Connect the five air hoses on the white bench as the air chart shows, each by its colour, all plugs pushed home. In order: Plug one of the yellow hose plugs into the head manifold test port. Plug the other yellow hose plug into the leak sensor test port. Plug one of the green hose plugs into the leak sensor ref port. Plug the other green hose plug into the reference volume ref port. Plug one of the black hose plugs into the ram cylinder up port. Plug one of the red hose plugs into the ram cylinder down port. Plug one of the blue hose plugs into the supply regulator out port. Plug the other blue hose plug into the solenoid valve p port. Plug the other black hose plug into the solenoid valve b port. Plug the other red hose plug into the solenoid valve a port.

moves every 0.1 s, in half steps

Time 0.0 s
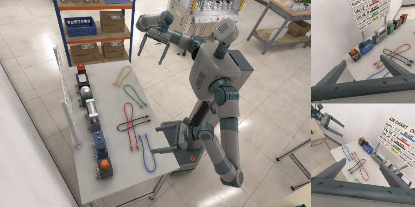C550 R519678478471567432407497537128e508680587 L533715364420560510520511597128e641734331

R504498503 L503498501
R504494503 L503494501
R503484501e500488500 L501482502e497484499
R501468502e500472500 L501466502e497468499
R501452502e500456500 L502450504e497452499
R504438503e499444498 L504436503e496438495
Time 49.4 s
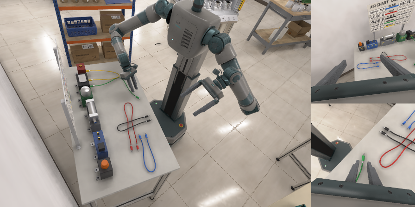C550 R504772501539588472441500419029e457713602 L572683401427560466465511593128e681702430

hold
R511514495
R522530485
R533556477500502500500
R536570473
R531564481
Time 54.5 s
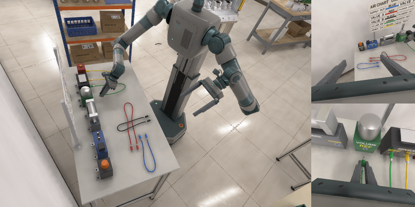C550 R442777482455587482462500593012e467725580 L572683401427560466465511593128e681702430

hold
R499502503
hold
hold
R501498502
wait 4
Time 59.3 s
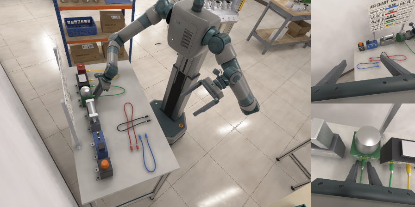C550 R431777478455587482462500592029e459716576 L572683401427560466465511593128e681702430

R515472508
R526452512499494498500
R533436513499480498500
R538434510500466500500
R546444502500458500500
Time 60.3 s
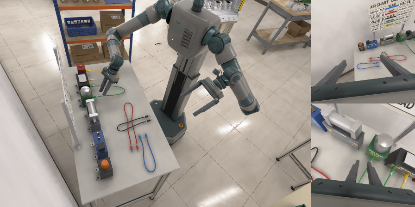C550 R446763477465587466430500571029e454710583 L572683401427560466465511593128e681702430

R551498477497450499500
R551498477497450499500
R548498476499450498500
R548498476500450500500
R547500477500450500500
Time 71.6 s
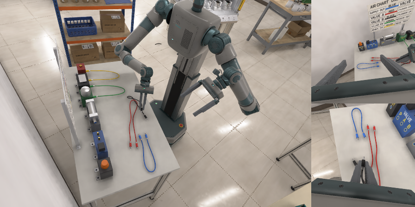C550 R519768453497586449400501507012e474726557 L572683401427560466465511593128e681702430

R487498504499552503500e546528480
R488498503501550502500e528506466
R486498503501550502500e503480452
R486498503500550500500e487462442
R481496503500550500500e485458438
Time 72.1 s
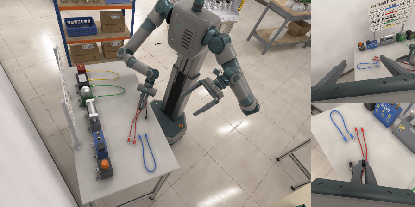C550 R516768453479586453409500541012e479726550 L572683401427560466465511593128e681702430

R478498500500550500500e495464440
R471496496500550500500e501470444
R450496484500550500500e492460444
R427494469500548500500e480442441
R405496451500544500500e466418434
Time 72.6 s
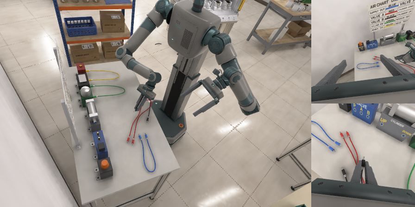C550 R510768451465586462426500567012e477719539 L572683401427560466465511593128e681702430

R389494436500540500500e459400429
R383494428500536500500e463390425
R380492423500536500500e476400429
R378494424499536498500e498426436
R381500425499534498500
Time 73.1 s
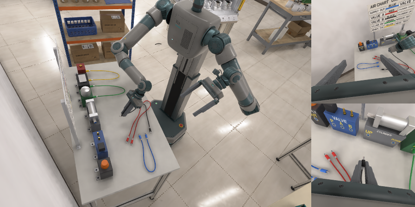C550 R485768435455586475450499586012e471700525 L572684401427560466465511593128e681702430

R392518435498528501500
R407536446498520501500
R431546463
R454546478
R476534492
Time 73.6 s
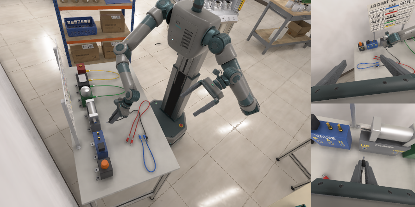C550 R468775424452586481462499593012e477697517 L572684401427560466465511593128e681702430

hold
hold
R499502503
hold
hold
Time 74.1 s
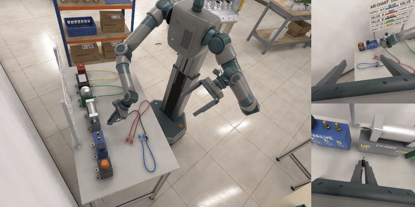C550 R466777424452586481462500592012e478698517 L572683401427560466465511593128e681702430

R485498496
R471498490
R460496486
R463496487
R469496491498500501500
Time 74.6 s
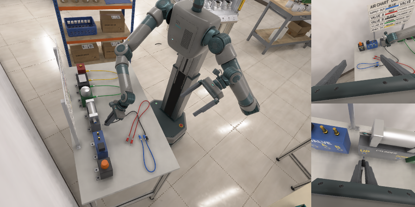C550 R461777422452586481462499593012e479697516 L572684401427560466465511593128e681702430

R476496492
R479496494
R485496496498500501500
R486496498
hold
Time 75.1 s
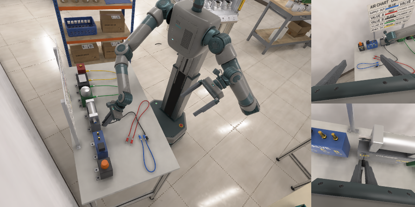C550 R458777420452586480462500592012e479696515 L572683401427560466465511593128e681702430

hold
hold
R484496499
R475496494497500504500
R470496493
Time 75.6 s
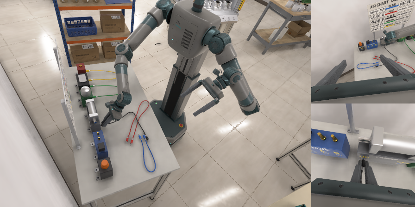C550 R457777420453586480462500592012e479696515 L572683401427560466465511593128e681702430

R471494494
R471494494
hold
hold
hold
hold
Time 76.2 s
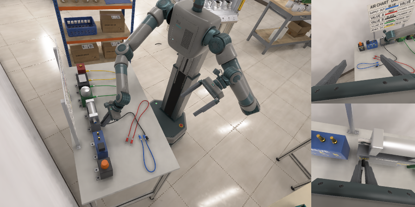C550 R455777419453586480462500592012e480696514 L572683401427560466465511593128e681702430

R489496501498500505500
R497498504499500503500
R503500505
R505500506
hold
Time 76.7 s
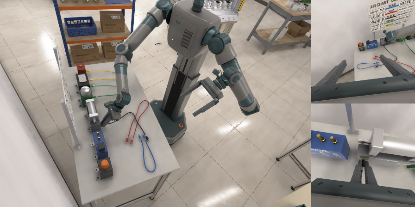C550 R455777419452586480462500592012e479696514 L571684401427560466465511593128e681702430

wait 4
R502496504500500500500
hold
hold
R502496504
hold
hold
hold
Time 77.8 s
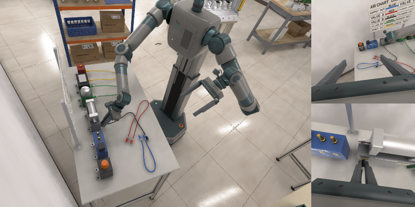C550 R455777419452585480462500592012e479696515 L572684401427560466465511593128e681702430

hold
R500496504500500500517
hold
hold
R505488506
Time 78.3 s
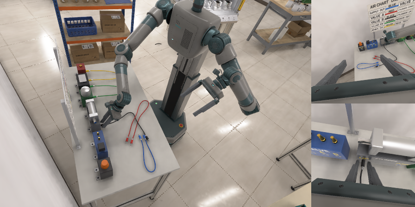C550 R455777419452585480462500592029e479696515 L572683401427560466465511593128e681702430

R516470510
R530448512501492497500
R540430514502480499500
R551432513500468500500
R561448506500458500500
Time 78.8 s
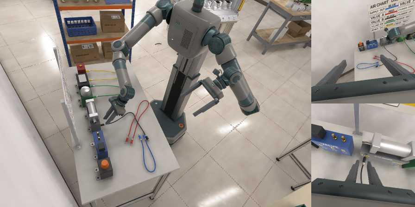C550 R462766421454585474451500587029e473693519 L572683401427560466465511593128e681702430

R566468499500456500500
R570484493500454500500
R568494489500454500500
R567498487500454500500
R565500488500454500500
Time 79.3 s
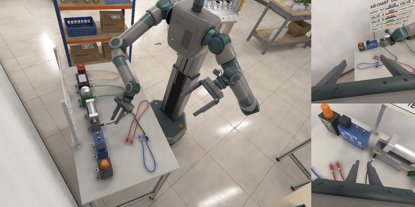C550 R476764418464585461426500568029e468692522 L572684401427560466465510593128e681702430

R565502488499454498500
R564504489499454498500
R565504488499454498500
R566506485500454500500
R569508482500454500500
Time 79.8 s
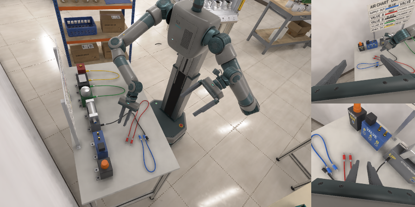C550 R488765416477585453410500544029e467692523 L572683401427560466465511593128e681702430

R570516479500456500500
R566522475497458499500e517500480
R551530473497466499500
R532534473499476498500
R517528480500486500500
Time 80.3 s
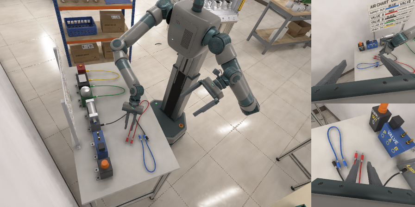C550 R500771410491585448402500518029e470692520 L572684401427560466465511593128e681702430

hold
R504506498
hold
hold
hold
R497512488499500498497
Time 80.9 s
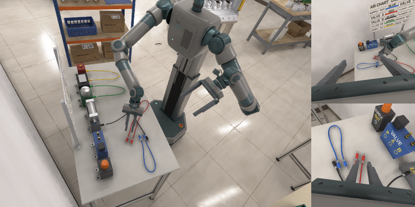C550 R500773409491585448401500516029e472693519 L572683401427560466465511593128e681702430

R493530472
R490554461500502500500
R490566456
R492560466498502501500
R495542480
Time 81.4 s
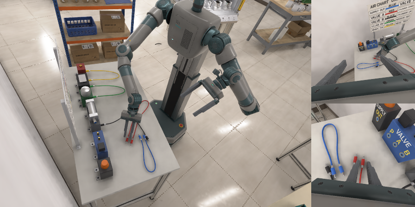C550 R499783401492585449401500517026e481697514 L572684401427560466465511593128e681702430

R496524493
R497510499498500501485
R499510503
R502512504500500500500
R502512504
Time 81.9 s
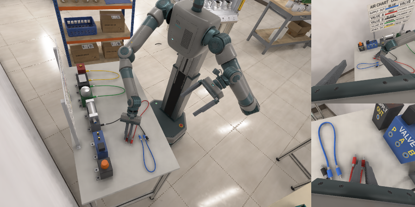C550 R498786400491585448401500517013e484699513 L572683402427560466465511593128e681702430

R502512504
hold
hold
hold
hold
R502484504502500499493
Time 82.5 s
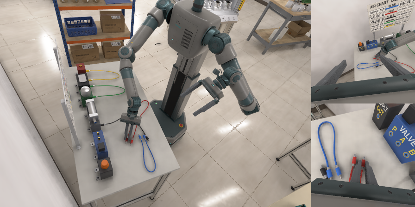C550 R498787400491585448401500517013e484699513 L572683401427560466465511593128e681702430

R500460504500502500493
R493420512500512500494
R483392528500524500500
R465396555500536500500e437458526
R447418579500544500500e435470541
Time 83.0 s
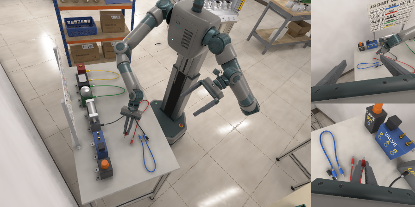C550 R495771405484585449405500530012e477694515 L572683401427560466465511593128e681702430

R434450592500548500500e441488551
R429474600500550500500e449502556
R429490601500550500500
R431496601500550500500
R431498601500550500500
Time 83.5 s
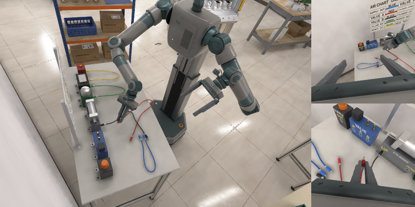C550 R481767424469585457420501560012e465694527 L572683401427560466465511593128e681702430

R431500601500550500500
R429500600501550502500
R428500602503550501500e473510549
R423502607502550499500e471508554
R419506611500548500500e469508560
